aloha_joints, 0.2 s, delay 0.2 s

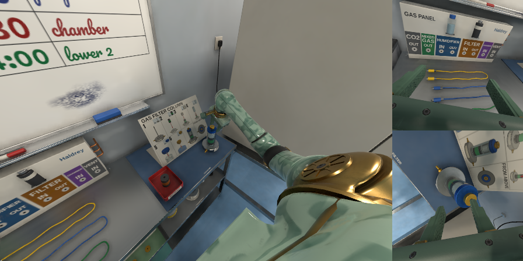R joints 29 42 -1 97 77 -126 141, 502 -472 218, 32 -16 -93, 94 -5 33, 45. L joints -15 103 -48 130 94 66 128, 359 409 211, 94 -12 -31, -12 -99 0, 110. Torso joints 391. Base. Head -37 40. Camera 116 -51 658, 61 -46 -64, -60 -80 0
[-0.268, 1.794, -0.839, 2.261, 1.641, 1.159, 2.241, 1.00, 0.507, 0.730, -0.026, 1.701, 1.348, -2.192, 2.467, 0.41, 0.391, 0.000, 0.000, 0.000, -0.646, 0.697]

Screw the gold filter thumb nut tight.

[-0.268, 1.793, -0.838, 2.261, 1.642, 1.159, 2.240, 1.00, 0.189, 0.735, 0.091, 2.049, 1.065, -1.950, 2.462, 0.41, 0.391, 0.000, 0.000, 0.000, -0.646, 0.697]
